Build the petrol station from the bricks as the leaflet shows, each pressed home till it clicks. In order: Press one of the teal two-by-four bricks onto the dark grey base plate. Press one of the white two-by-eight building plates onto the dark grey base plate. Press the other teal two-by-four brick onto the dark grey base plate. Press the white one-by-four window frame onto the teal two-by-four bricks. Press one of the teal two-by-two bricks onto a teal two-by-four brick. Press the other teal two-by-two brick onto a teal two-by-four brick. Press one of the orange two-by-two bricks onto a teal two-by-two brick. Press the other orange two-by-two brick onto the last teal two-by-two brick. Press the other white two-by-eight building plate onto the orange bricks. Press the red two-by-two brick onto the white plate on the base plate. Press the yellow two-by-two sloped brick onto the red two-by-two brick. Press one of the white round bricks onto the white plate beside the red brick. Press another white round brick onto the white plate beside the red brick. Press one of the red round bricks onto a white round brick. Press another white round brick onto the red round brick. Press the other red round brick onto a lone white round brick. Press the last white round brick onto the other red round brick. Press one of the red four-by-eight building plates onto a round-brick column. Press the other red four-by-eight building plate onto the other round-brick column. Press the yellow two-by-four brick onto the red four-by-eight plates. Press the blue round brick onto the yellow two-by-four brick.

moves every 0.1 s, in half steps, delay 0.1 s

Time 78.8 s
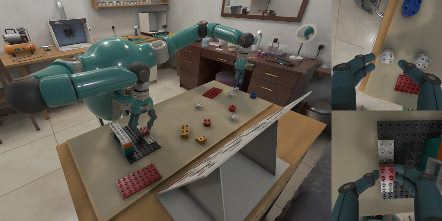C533 R475609383498600497420497441026t500479645i512522646m488521646e411550347 L602605475502600503444504417046t500532645i512469646m488469646e558542534

R500496500t500498500i500503500m500503500
R504478499t500497500i500504500m500503500
R512462498t500492500i500508500m500509500
R539466492500502500500t500491500
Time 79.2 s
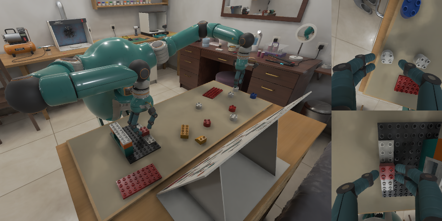C533 R476606382498600497419497441033t500475645i512526646m488525647e412549347 L603605475502600503444504417046t500532645i512469646m488469646e558542534

R571480486
R602492479502502502500
R622498477
R630502478500504500500t500500501e603502546
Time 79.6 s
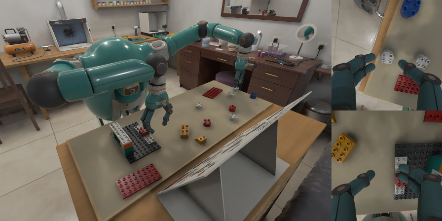C533 R493602379497600498419497442048t500467645i512532646m488532647e423548350 L602605475502600503444504417046t500532645i512469646m488469646e558542534

R628502476
R618500477498504498500
R606502481
R587508484500502500500
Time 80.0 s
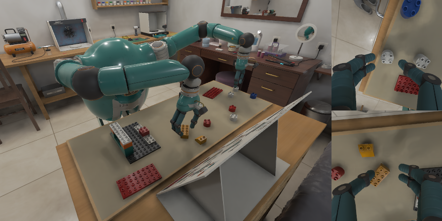C533 R519602374497600498417496444048t500467646i512532646m488532647e445549361 L603605475502600503444504417046t500532645i512469646m488469646e558542534

R567518486
R541518490
R518510495
hold
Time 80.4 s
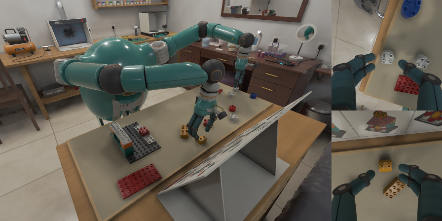C533 R531605372496600498417496445048t500467646i512532646m488532647e458552374 L603605475502600503444504417046t500532645i512469646m488469646e558542534

R500500500
hold
R502508500t500506500i500496501m500495500
R502524500
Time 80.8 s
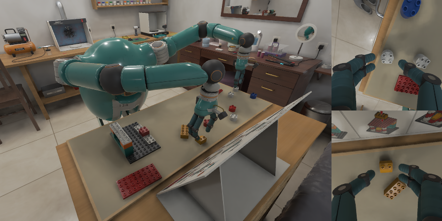C533 R532605372497600498417496445047t500467646i512532646m488532647e459552374 L603605475502600503444504417046t500532645i512469646m488469646e558542534

R502534500500498500500t500506500i500495500m500495500
R500538500t500506500i500494500m500495500
R500528500t500506500i500494500m500495500
R500514500t500506500i500495500m500495500
